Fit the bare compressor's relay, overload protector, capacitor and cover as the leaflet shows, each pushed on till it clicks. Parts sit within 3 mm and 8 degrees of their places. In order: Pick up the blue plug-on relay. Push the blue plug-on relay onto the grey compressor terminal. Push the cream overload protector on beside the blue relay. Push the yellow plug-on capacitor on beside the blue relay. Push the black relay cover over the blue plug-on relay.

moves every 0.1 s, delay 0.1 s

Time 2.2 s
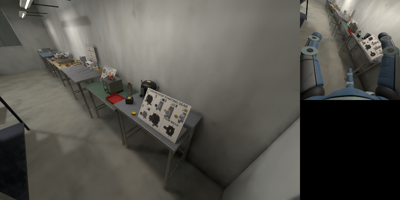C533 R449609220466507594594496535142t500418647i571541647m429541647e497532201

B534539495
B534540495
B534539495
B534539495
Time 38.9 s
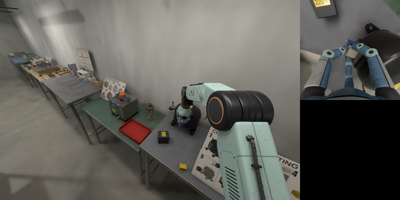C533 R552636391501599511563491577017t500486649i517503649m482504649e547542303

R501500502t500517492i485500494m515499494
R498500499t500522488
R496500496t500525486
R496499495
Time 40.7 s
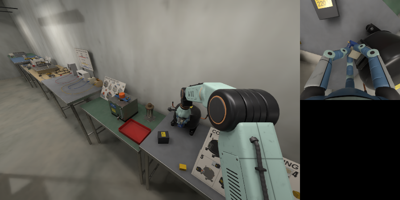C533 R550636388501599512563490577016t500492646i517509650m482510650e545540300

Ri510506500m489506500
Ri509505499m490505499
Ri510506498m490505498
Ri509506498m493505498
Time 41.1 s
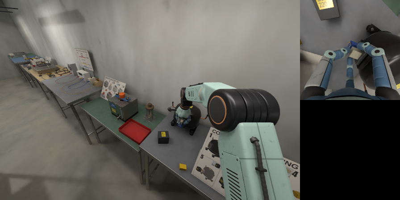C533 R550636388501599512563490577032t500492647i527515649m471516649e545540300

Rm495503498
Ri503502499
Rm499501499
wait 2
R493497490
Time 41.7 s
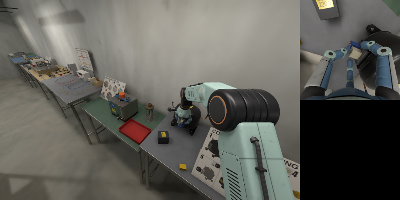C533 R550636388501599512563490577041t500492647i534519647m466520647e545540300

R485495479
R479493469
R476495462
R477499457
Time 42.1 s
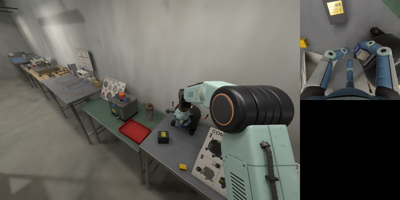C533 R543634378501599513563489577042t500492647i534519647m466520647e542531290

R480504455499499500500
R485512455499497499500
R492521457498495497500
R500529461497492496500
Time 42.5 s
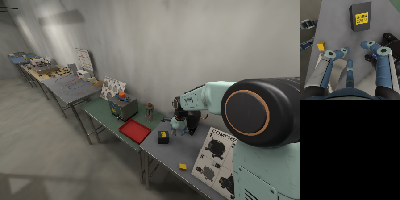C533 R535637359502599512560489579042t500492647i534519647m466520647e540524280

R507533465497489495500
R510530465497486494500
R511525461496483493500
R509516456495482492500
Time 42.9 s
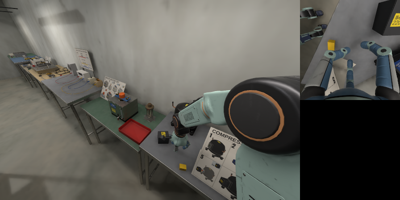C533 R537651342509599509543488589042t500492647i534519647m466520647e539524278

R507509456495484493500
R506510468496489495500
R505513481497493496500
R503509492498496498500
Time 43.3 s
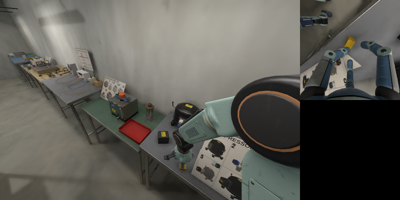C533 R540656327516599506523491597042t500492647i534519647m466520647e538522276

hold
hold
R500500500
R500502500
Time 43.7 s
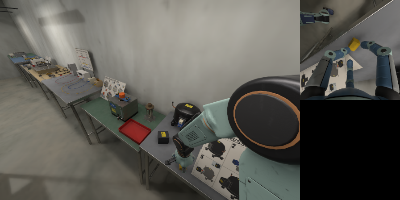C533 R541658325517598505521491597042t500492647i534519647m466520647e538523276

R500508501
R501514501501499500500
R502518502
R503519501
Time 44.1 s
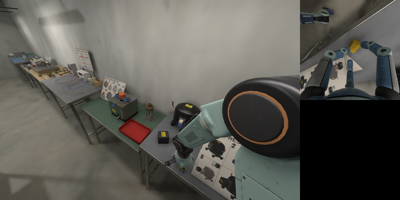C533 R541662325517598506520491598042t500492647i534519647m466520647e538525281

R503517501
R502515501
R501509500
hold
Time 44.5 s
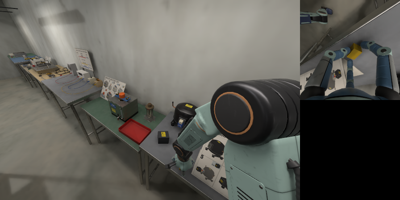C533 R542669326517598506520491598042t500492647i534519647m466520647e537529286

R501500500
hold
R500500500m508495500
Ri491495500m512493501
